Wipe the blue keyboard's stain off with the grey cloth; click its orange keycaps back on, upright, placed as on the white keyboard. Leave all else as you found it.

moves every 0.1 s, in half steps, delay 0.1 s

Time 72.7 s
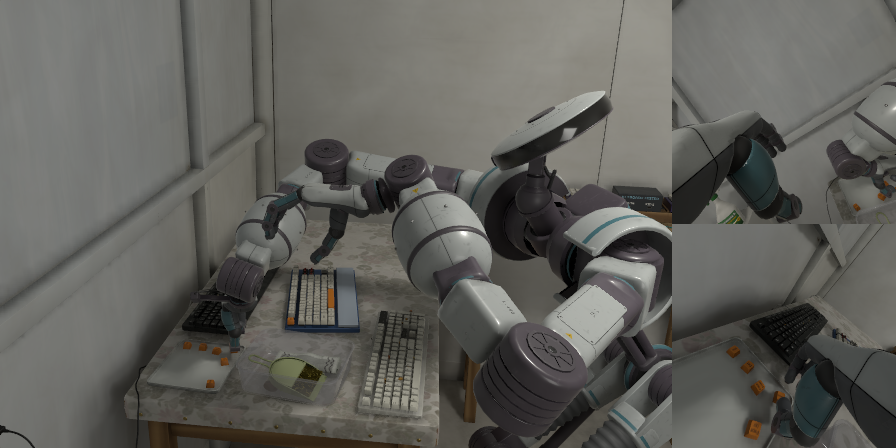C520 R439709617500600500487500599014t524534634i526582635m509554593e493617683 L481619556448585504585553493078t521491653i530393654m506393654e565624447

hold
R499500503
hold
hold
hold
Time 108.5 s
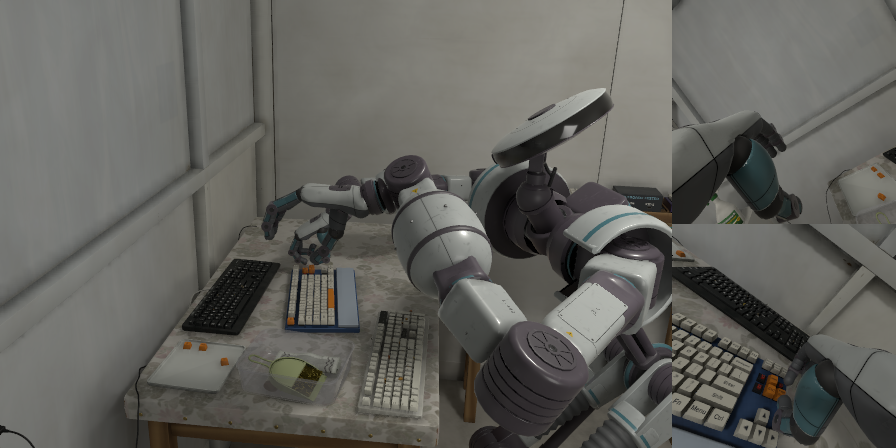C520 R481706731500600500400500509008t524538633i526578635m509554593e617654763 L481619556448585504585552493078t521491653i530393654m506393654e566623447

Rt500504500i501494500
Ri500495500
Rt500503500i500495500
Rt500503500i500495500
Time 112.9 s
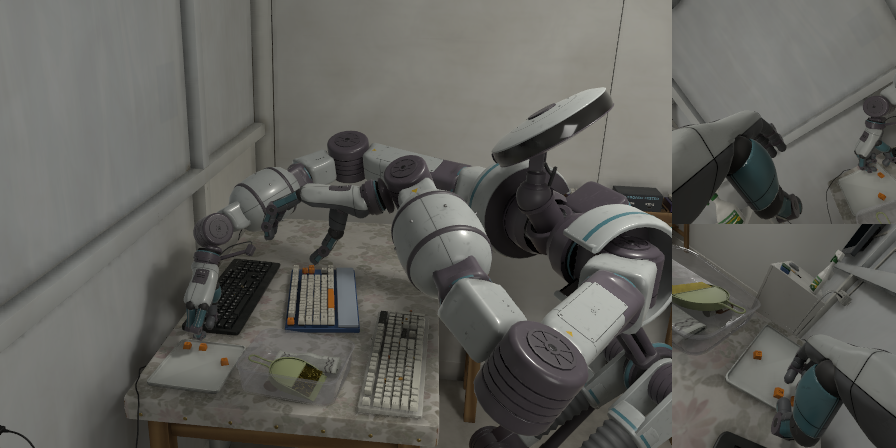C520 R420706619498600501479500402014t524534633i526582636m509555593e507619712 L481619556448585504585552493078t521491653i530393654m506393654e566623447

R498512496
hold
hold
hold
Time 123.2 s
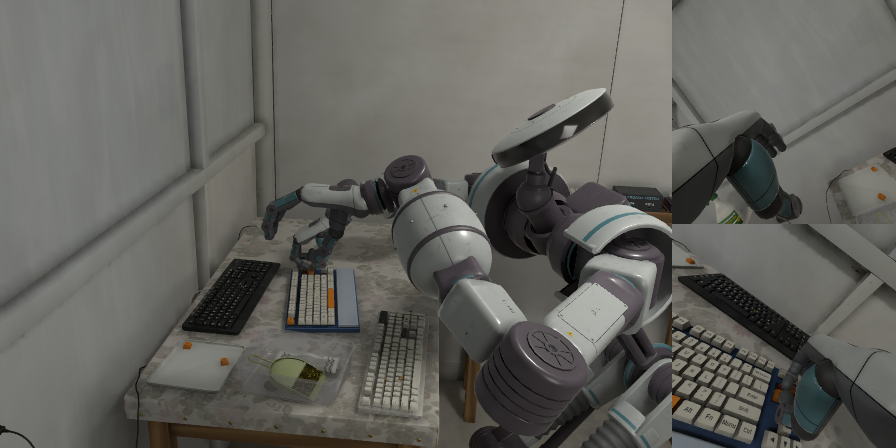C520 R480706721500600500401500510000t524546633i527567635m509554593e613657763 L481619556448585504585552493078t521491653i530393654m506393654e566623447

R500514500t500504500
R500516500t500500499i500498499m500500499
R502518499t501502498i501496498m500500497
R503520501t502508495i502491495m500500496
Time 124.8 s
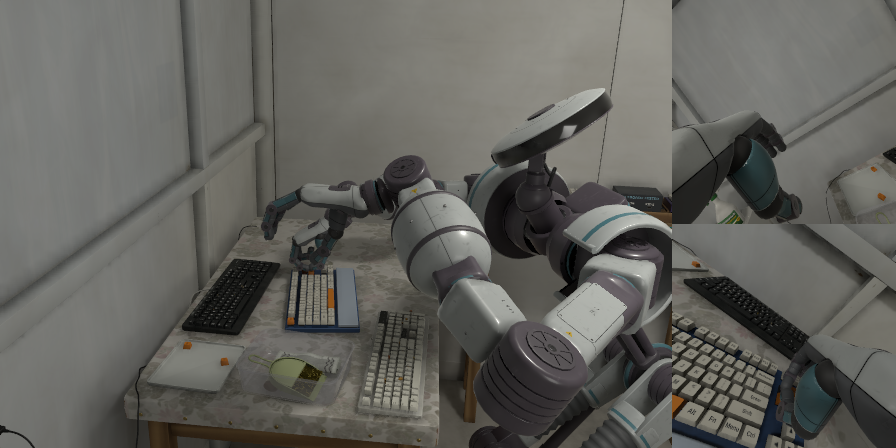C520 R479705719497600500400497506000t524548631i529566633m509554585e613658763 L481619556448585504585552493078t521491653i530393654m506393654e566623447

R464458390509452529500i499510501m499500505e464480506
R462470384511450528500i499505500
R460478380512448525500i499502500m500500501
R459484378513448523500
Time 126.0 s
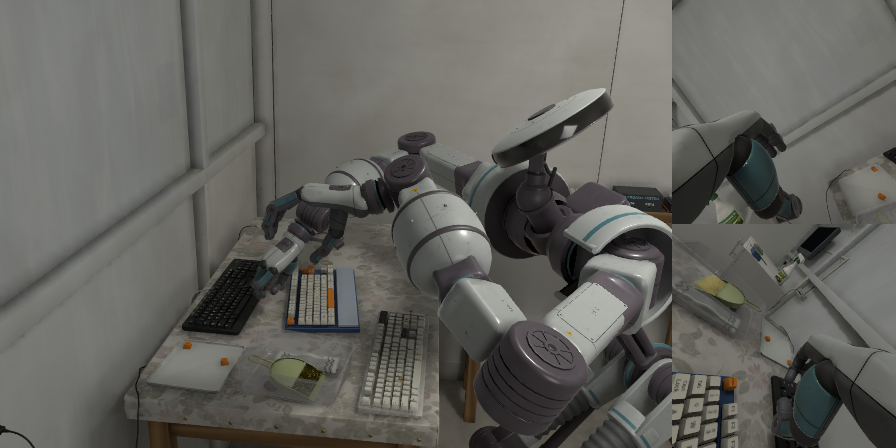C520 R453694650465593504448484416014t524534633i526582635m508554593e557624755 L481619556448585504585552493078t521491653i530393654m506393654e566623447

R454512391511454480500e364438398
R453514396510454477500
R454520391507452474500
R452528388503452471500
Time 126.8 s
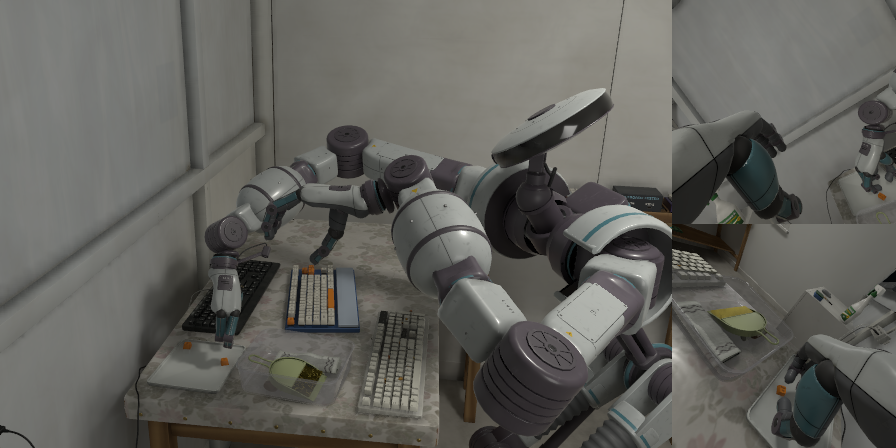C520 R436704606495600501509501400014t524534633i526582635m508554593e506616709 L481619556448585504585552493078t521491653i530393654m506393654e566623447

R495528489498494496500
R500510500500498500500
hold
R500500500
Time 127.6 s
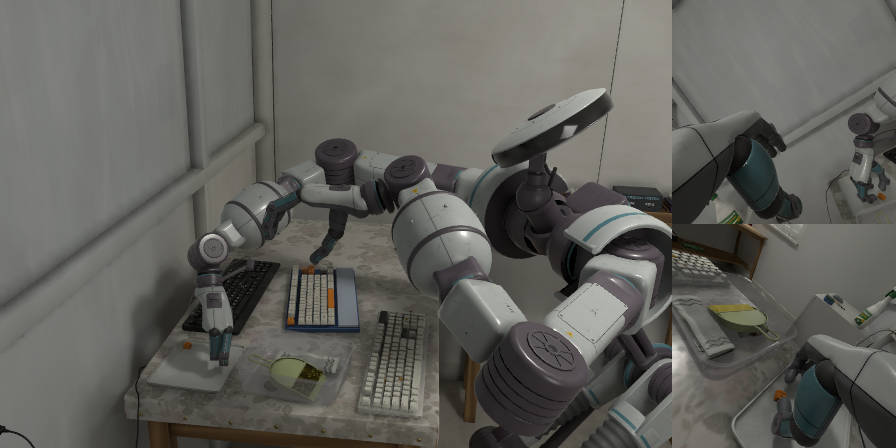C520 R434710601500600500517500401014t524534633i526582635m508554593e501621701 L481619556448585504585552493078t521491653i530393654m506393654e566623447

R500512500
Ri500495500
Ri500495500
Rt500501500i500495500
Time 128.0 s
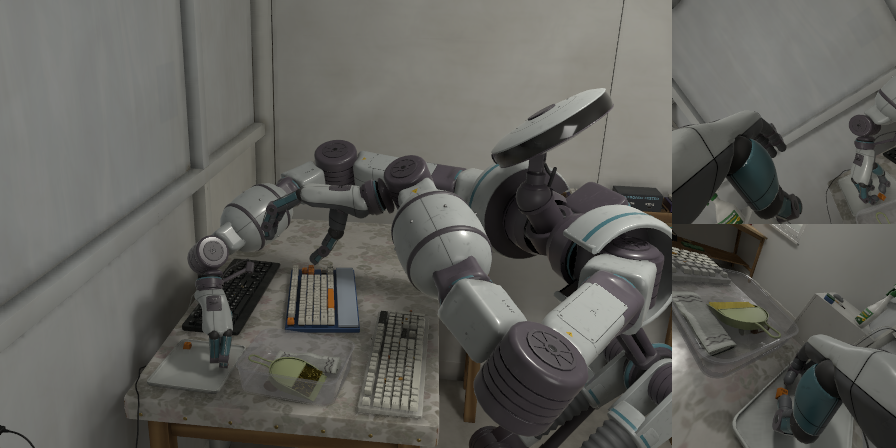C520 R434712601500600500517500401007t524539633i526578635m508554593e500622701 L481619556448585504585552493078t521491653i530393654m506393654e566623447

Rt500501500i501495500
Rt500503500i501495500
Rt500504500i501495500
Rt500504500i500495500
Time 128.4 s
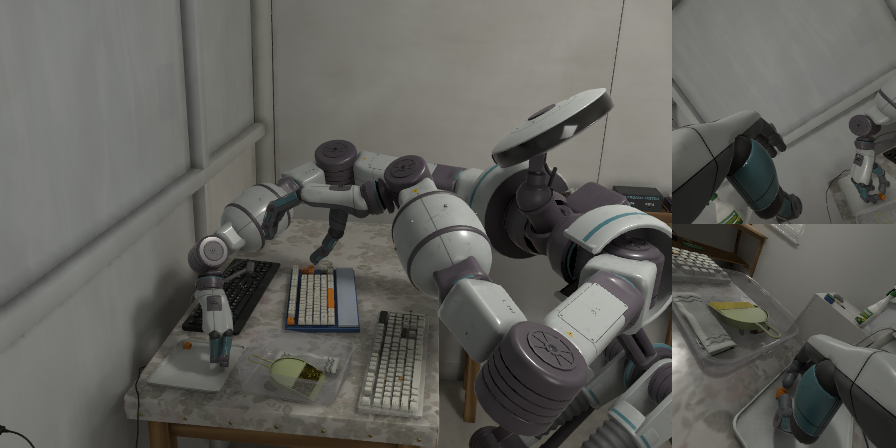C520 R434712601500600500517500401003t524540633i527572635m508554593e500622701 L481619556448585504585552493078t521491653i530393654m506393654e566623447

Rt500500499i500499499
Rt500502498i500497498m500500499
Rt501504497i501496497m500499496
hold
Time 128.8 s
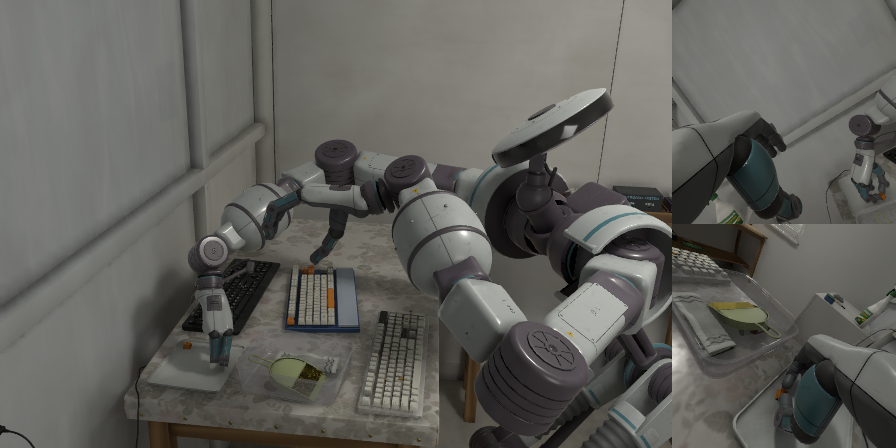C520 R434712601500600500517500401001t524541634i527570636m508554592e500622701 L481619556448585504585553493078t521491653i530393654m506393654e566623447

Rt501506498m500500496
R502488506501502502500m500500496
R506468515500506504500m500500496
R515448542500518511500t501505498i501495498m500500496
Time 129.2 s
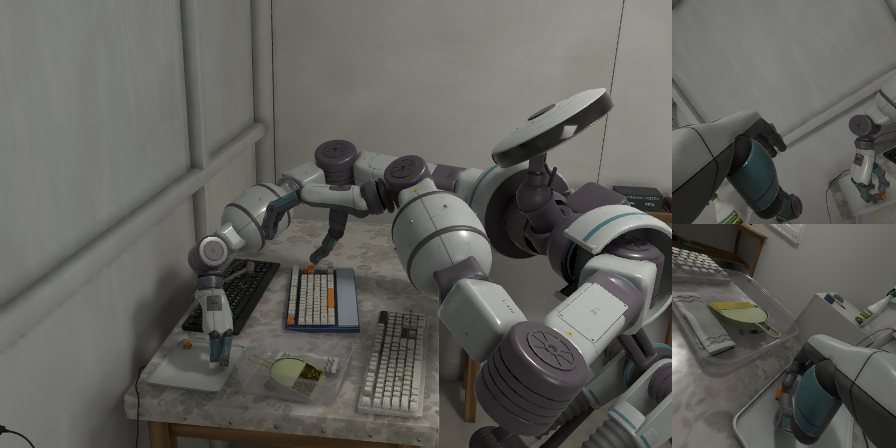C520 R434711601500600500517500401001t524541633i527570635m508554587e501621701 L481619556448585504585552493078t521491653i530393654m506393654e566623447

R527442577501530519500m500500496
R538446605500542526500
R546456619497548529500m501500496
R547468621492548529500e630480633
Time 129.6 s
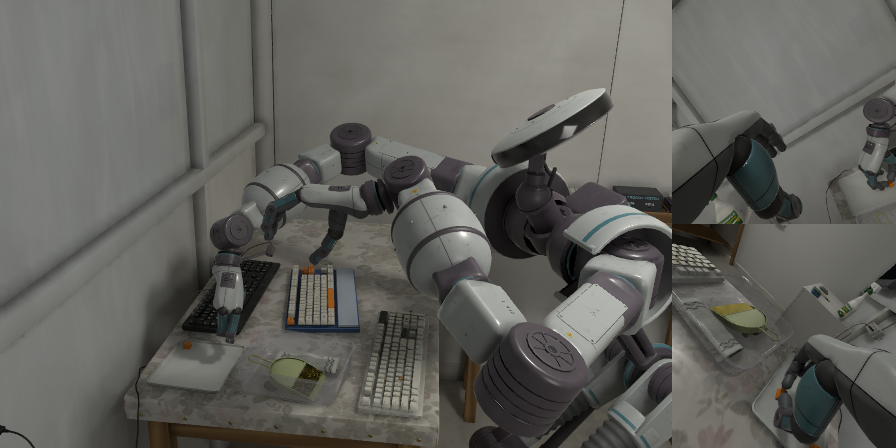C520 R438701614488599502498502400001t524541634i528570636m508554582e513611719 L481619556448585505585553493078t521491653i530393654m506393654e566623447

R544476620492548527500e635510624
R543484616490546523500m500502498e637542615
R541486613488546518500e639572603
R540488613486544514500
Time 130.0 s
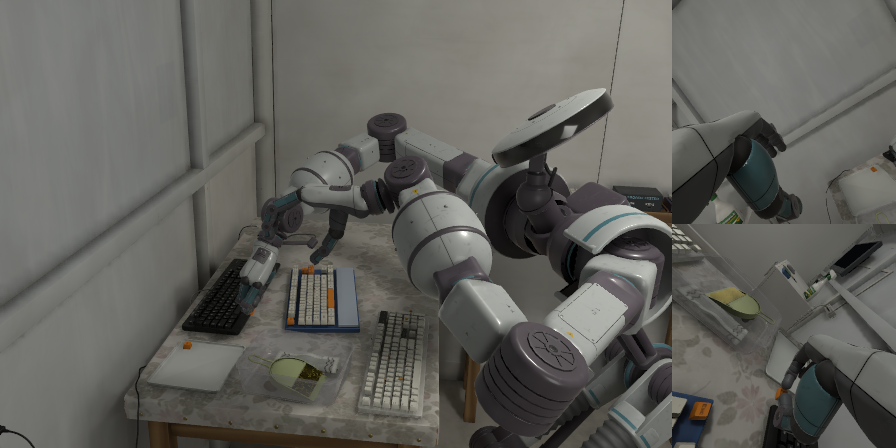C520 R447695639470595504465493407001t524541634i528570636m509554579e540612744 L481619556448585505585553493078t521491653i530393654m506393654e566623447

R537492619486546512500
R536494621486546508500
R537496623484548502500e645608543
R538496625482548499500e641602527
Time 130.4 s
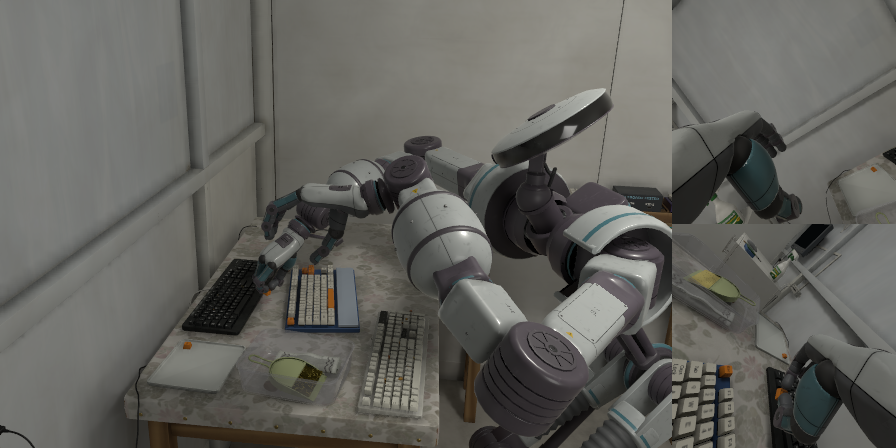C520 R454693662463593504439479423002t524541634i528570636m509556578e569633760 L481619556448585504585553493078t521491653i530393654m506393654e566623447

R537500629483550494500e628592513
R537502629485550489500e611578502
R535506628484550483500
R533508629485550478500
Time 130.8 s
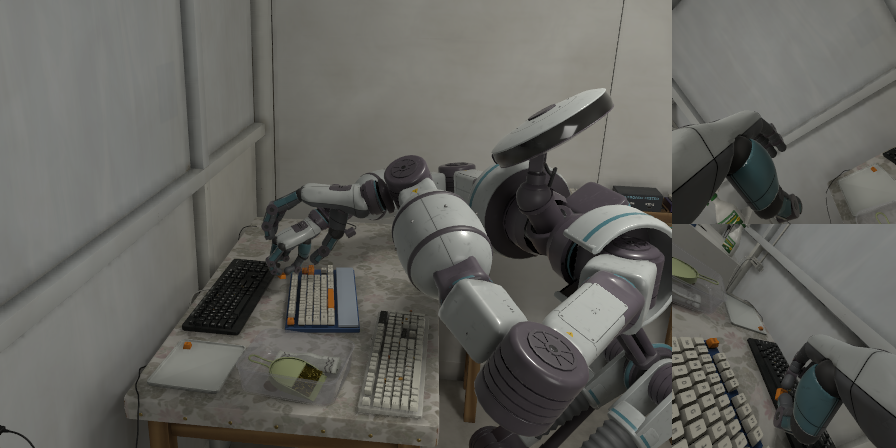C520 R463693688468595503417473451002t524541634i528570636m509556578e596652763 L481619556448585504585553493078t521491653i530393654m506393654e566623447

R533512629488550475500
R533516629491550471500
R530524622492548471500e525504498
R527530608495544472500e512490502
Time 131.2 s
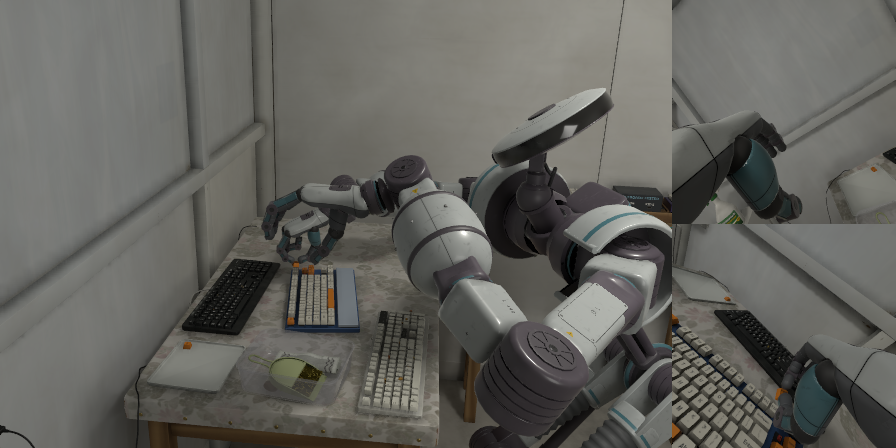C520 R471696713484599501402484485002t524541634i528570636m509556578e609661762 L481619556448585504585553493078t521491653i530393654m506393654e566623447

R518534577497532477500
R511534547500520485500
R504522520
R500508506
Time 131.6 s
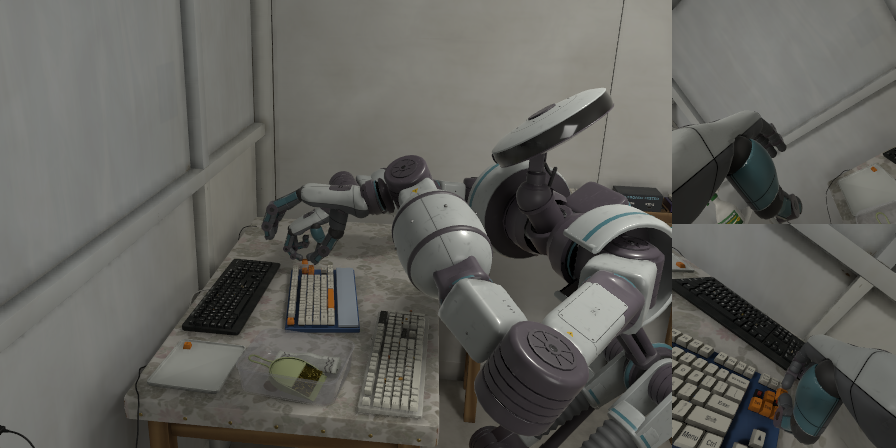C520 R476702729499600499400499509002t524541634i528570636m509556578e612661762 L481619556448585504585553493078t521491653i530393654m506393654e566623447

hold
hold
hold
R496506500
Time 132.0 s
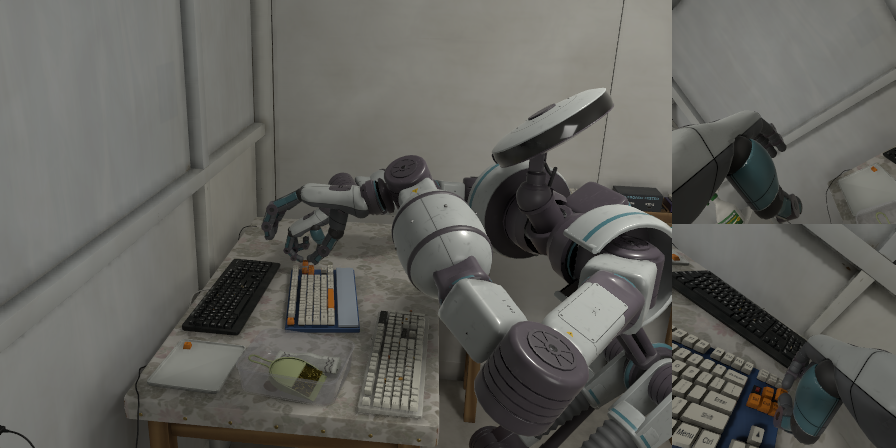C520 R476703730500600500400500510002t524541634i528570636m509556578e611660762 L481619556448585504585552493078t521491653i530393654m506393654e566623447

R496510500
R496512500
R498512501
R500508500
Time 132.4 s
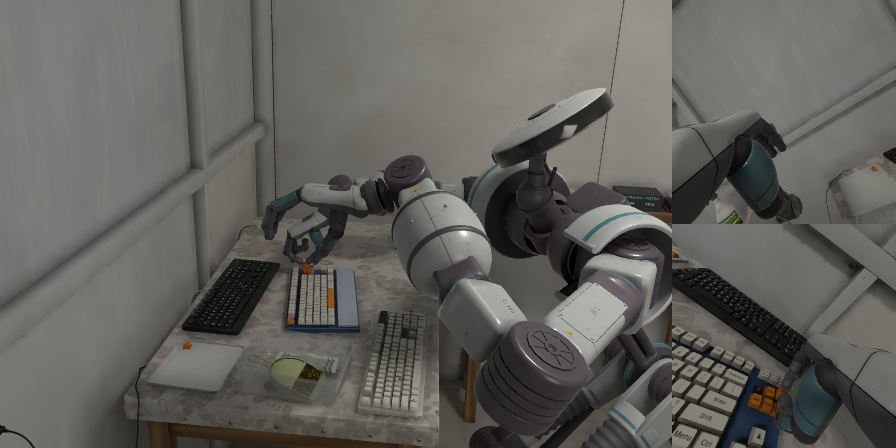C520 R475705730500600500400500510002t524541634i528570636m509556578e611660762 L481619556448585504585552493078t521491653i530393654m506393654e566623447

R500506500
R500504500
hold
R500502500
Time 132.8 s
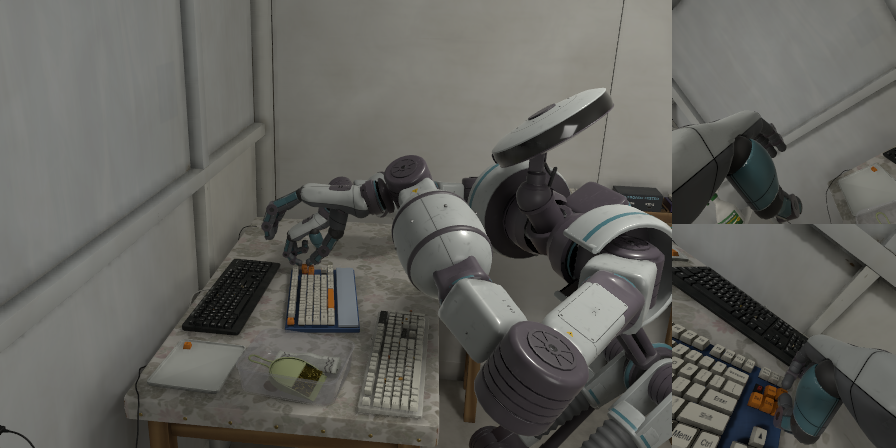C520 R475706730500600500400500510002t524541634i528570636m509556578e611660762 L481619556448585504585552493078t521491653i530393654m506393654e566623447

hold
hold
Rt500503499i500498499
Rt500499500i500502501
hold
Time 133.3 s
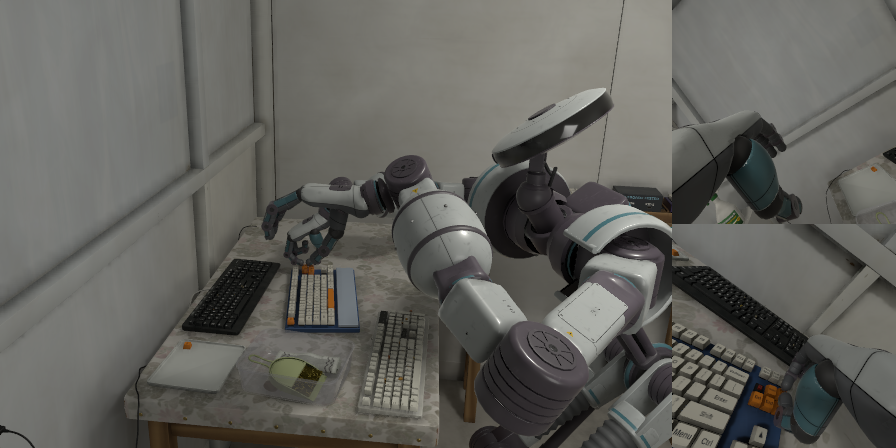C520 R475706730500600500400500510000t524542633i528566634m509556578e611660762 L481619556448585504585553493078t521491653i530393654m506393654e566623447

Rt500498500i500504501
Rt500498500
Rt500498500i499503500
R500496500t500495500i499506500m500499502
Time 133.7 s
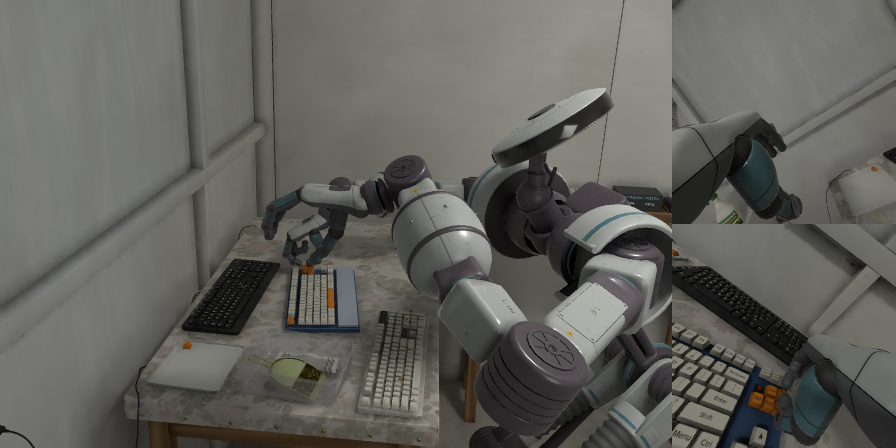C520 R475707730500600500400500510003t524540633i528571636m509556578e611660762 L481619556448585504585552493078t521491653i530393654m506393654e566623447

R501494502t500497500i499507500m500499507
R501494502t500499500i499505500
Rt500502500m499500507
Rm499500507
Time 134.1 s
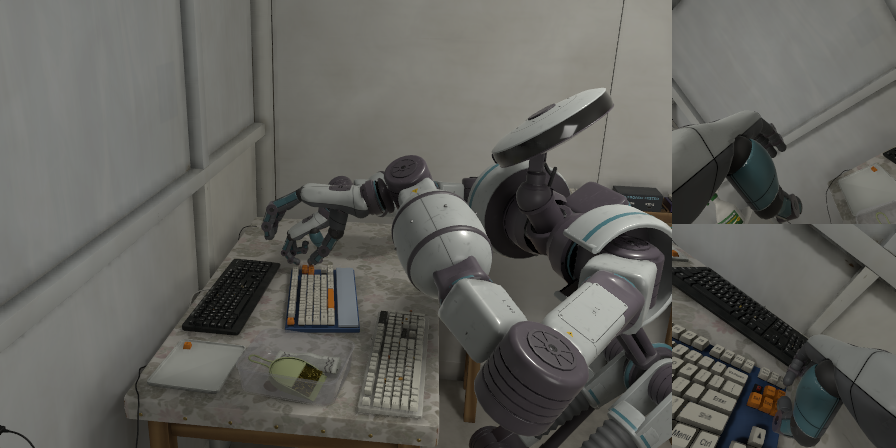C520 R475706731500600500400500510010t524536633i527578636m509555584e611660762 L481619556448585504585552493078t521491653i530393654m506393654e566623447

Rm500500507
hold
Rt500504500i500496500m500500503
R498498501i501494500
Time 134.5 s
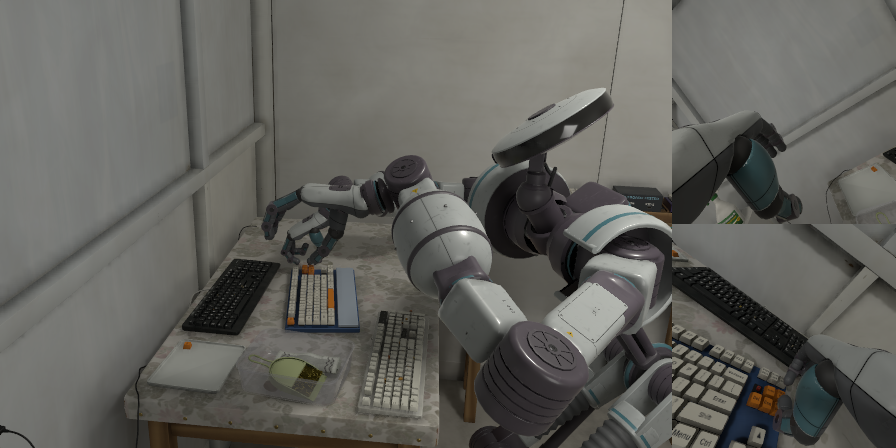C520 R475706731500600500400500510008t524538633i526578636m509555592e611660762 L481619556448585504585552493078t521491653i530393654m506393654e566623447

Rt500504500
Rt500503500i501494500
Rt500503500i500494500
Rt500503500i500494500
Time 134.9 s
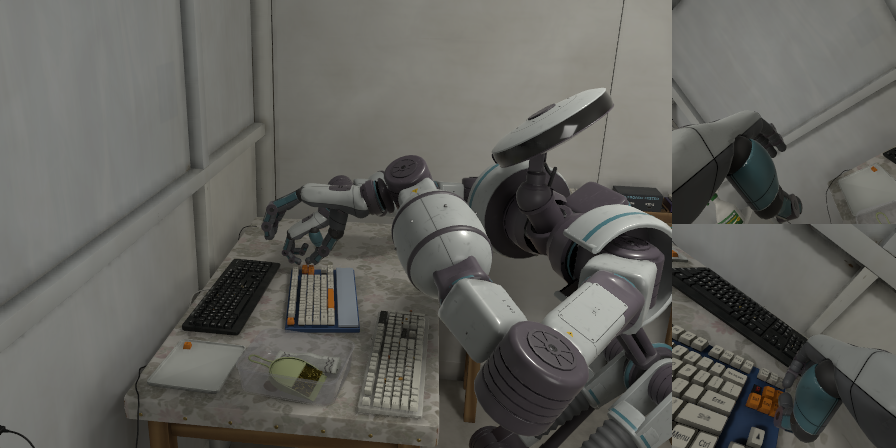C520 R475705731500600500400500510000t524542633i527572636m508554593e611660762 L481619556448585504585552493078t521491653i530393654m506393654e566623447

Rt500504500i500495500
R501504502t500504500
R501510502t500504500
R500514500t500505500
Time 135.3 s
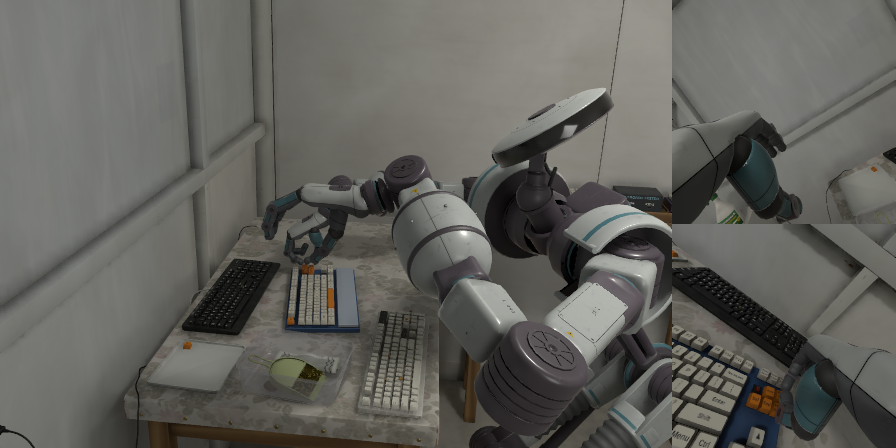C520 R475705731500600500400500510000t524547634i528566636m508554593e611660762 L481619556448585504585552493078t521491653i530393654m506393654e566623447

R500516500t501501499i501498499
R500518500t501506496i501493496m500500497
R501522502t502511493i502488493m500499496
R501522502t503516492i503485491
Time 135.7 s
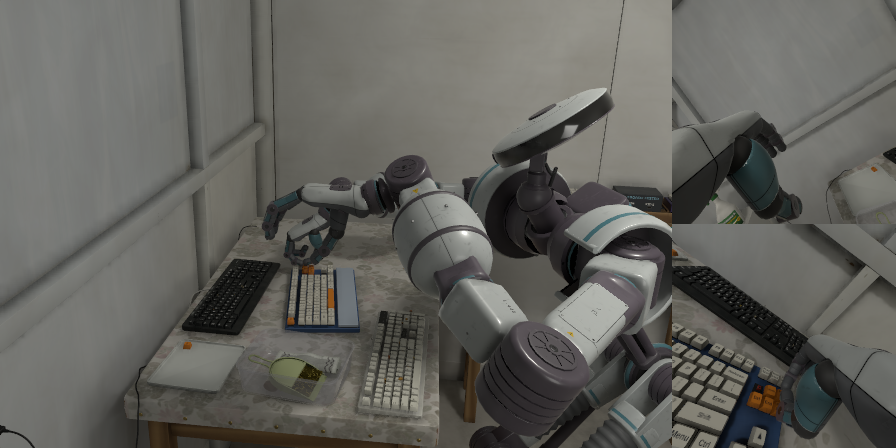C520 R475707731499600500400499510000t524549633i528565635m508555593e611661762 L481619556448585504585553493078t521491653i530393654m506393654e566623447

R503522501m500500496
R501524502t503515493i500488493m500500496
Rm500500496
R500526504m500500496
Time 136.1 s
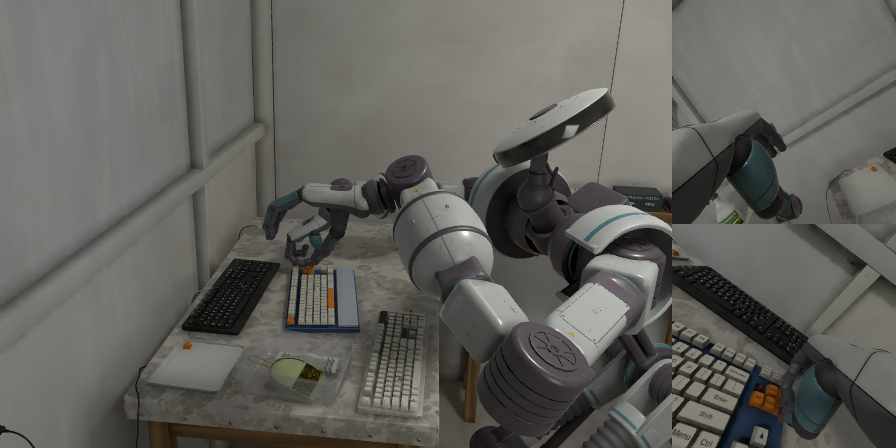C520 R475707730499600500400499510000t523550631i529562633m508554587e611661762 L482619556448585504585553493078t521491653i530393654m506393654e566623447

Rm500500496
Rm500500496
Rm500500496
R496502500500500500500t504514494
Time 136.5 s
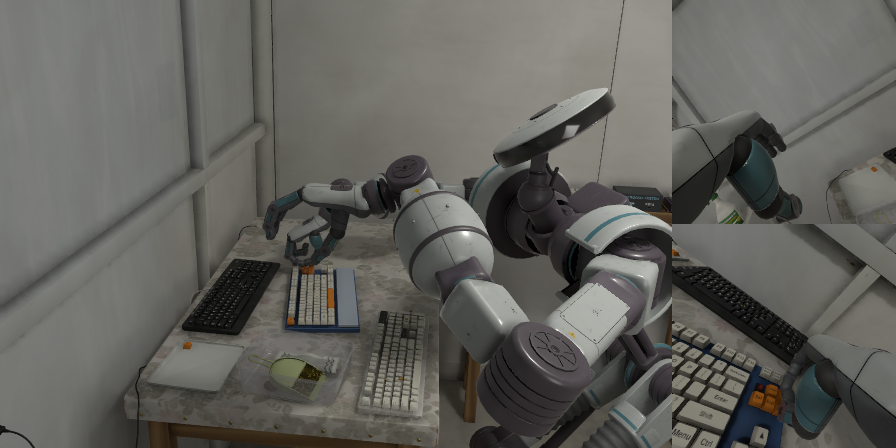C520 R475707730499600500400499509000t523549631i529562633m509554582e611661762 L482619556448585504585553493078t521491653i530393654m506393654e566623447

R492492490501502502500t503508497i501495497m500500502
R484478476503502507500t502495500i499509500m500500507
R472460442504502516500t502485501i498518501m500500508
R455448410504502526500t501485502m500500508
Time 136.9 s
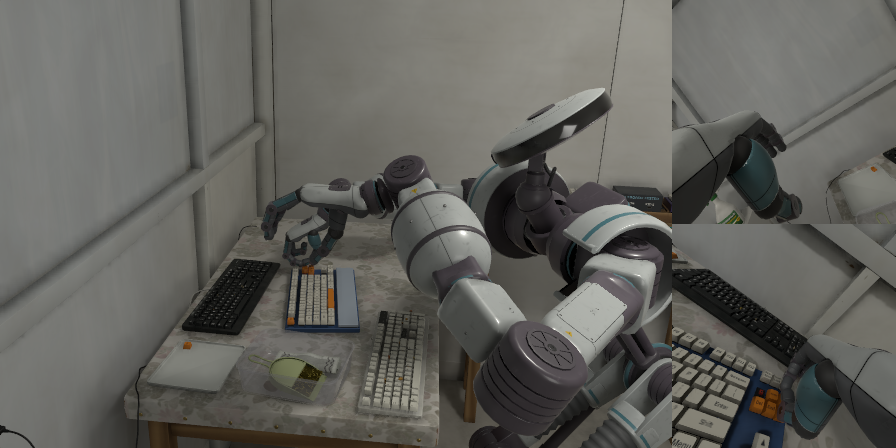C520 R473706729497600500401497510000t523549632i529565633m509554583e610661762 L481619556448585504585552493078t521491653i530393654m506393654e566623447

R442454388506502530500i497512502m500501507
R437468383506504532500e424468505
R434478380503504529500e405448504
R437484381502502525500m500500501e387428498
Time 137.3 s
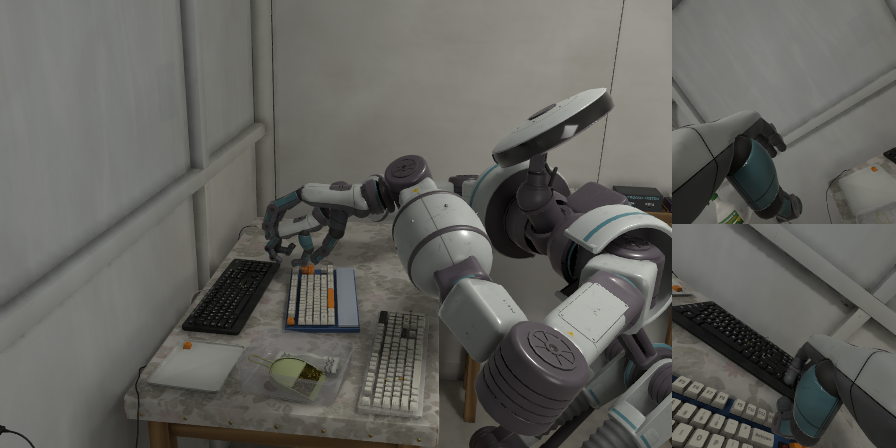C520 R462697709479598505403478512013t524535634i526582635m509554592e599658762 L481619556448585504585552493078t521491653i530393654m506393654e566623447

R442488394501502519500
R451494410501502513500
R455498421499502509500
R455498426500502504500
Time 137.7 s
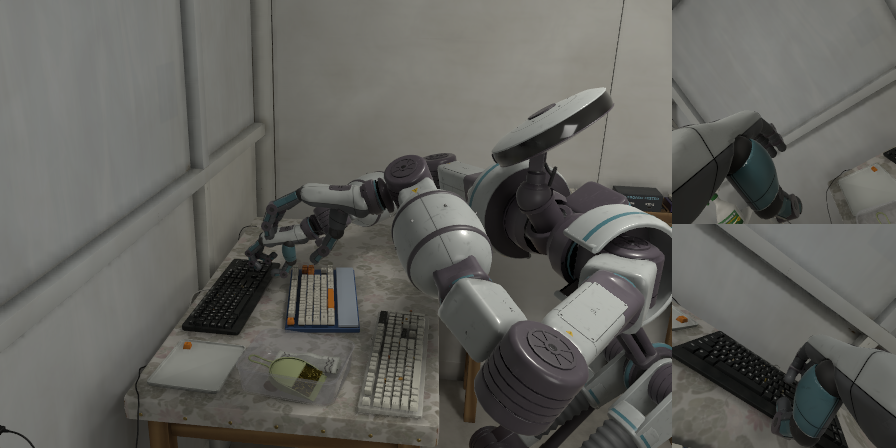C520 R449694687466594506407465513014t524534634i526582636m509554593e576641761 L481619556448585504585552493078t521491653i530393654m506393654e566623447

R454500424e381388451
R453500422499502498500e385408441
R450504414498502496500
R443500407497502493500
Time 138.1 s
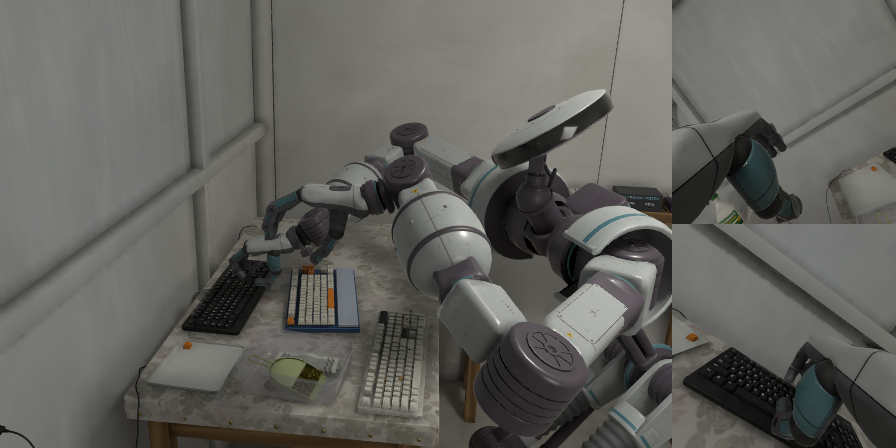C520 R440694672464593507408464514014t524534634i526582636m509554593e552618752 L481620556448585504585552493078t521491653i530393654m506393654e565624447

R435508399497504488500
R430510390497504482500
R425516384495504476500
R422520383495502472500
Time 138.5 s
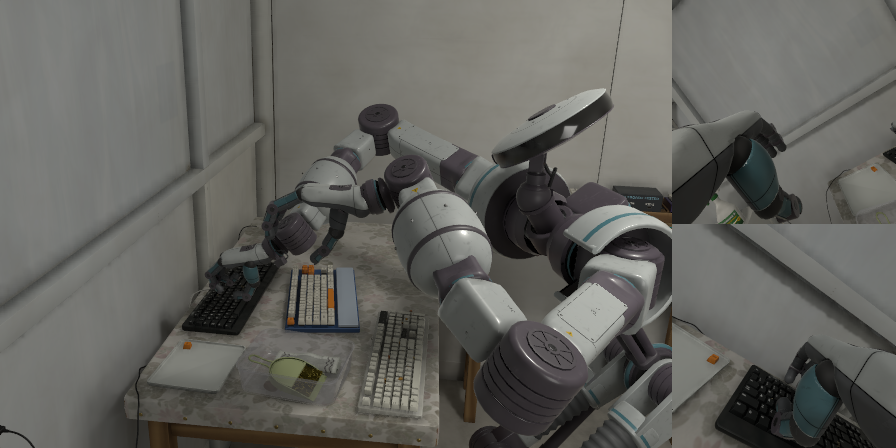C520 R428695652472596505406471517014t524534634i526582636m509554593e527602732 L481619556448585504585552493078t521491653i530393654m506393654e565623447

R426530387494502470500
R431542394494502470500e416500372
R444550415494504474500
R463552446496502484500e457532436
